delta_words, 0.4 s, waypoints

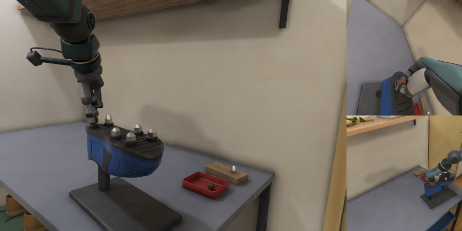R -194 119 596, 11 99 0, -7 0 100, 6, tips 16 32 124, 15 61 126, 7 45 63. Base. Camera 328, 1 17 98, 100 -4 0

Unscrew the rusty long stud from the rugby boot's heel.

R up 2 near 1 open 9t500493500i500506500m500499503 B500500500
